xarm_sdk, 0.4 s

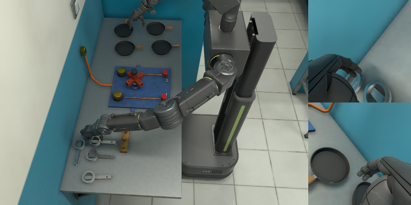R 502 -394 117, 0 0 -100, 97 26 0, 68, tips 13 -1 105, 20 80 105, 5 80 105, -8 34 55, -18 33 50. L 650 359 50, 0 0 -100, -97 26 0, 72, tips 13 4 104, 20 -81 105, 5 -82 105, -8 -33 55, -18 -33 50. Base. Camera 321 1041 1279, 3 -59 -81, -100 -5 0
right.set_servo_cartesian([502.0, -393.8, 117.4, 179.8, -0.1, 104.8])
right.set_gripper_position(715)
right.move_thumb(12.8, -0.8, 104.5)
right.move_index(19.7, 79.6, 105.4)
right.move_middle(5.1, 79.6, 105.2)
right.move_ring(-8.2, 33.8, 55.3)
right.move_little(-17.7, 32.8, 50.4)
left.set_servo_cartesian([649.5, 358.8, 50.1, -179.9, 0.2, -104.9])
left.set_gripper_position(764)
left.move_thumb(13.1, 3.5, 104.3)
left.move_index(19.7, -81.0, 104.8)
left.move_middle(5.3, -82.0, 105.1)
left.move_ring(-8.1, -33.4, 55.5)
left.move_little(-17.7, -32.6, 50.2)
base.move(0.0, 0.0, 0.0)

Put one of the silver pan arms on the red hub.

right.set_servo_cartesian([502.2, -393.7, 117.4, 179.8, -0.1, 104.8])
right.set_gripper_position(714)
right.move_thumb(12.9, -1.1, 104.5)
right.move_index(19.7, 79.7, 105.3)
right.move_middle(5.2, 79.3, 105.2)
right.move_ring(-8.2, 33.8, 55.1)
right.move_little(-17.5, 32.8, 50.6)
left.set_servo_cartesian([648.1, 357.8, 12.9, -180.0, 0.2, -105.3])
left.move_thumb(13.2, 3.5, 104.2)
left.move_little(-17.9, -33.1, 49.7)
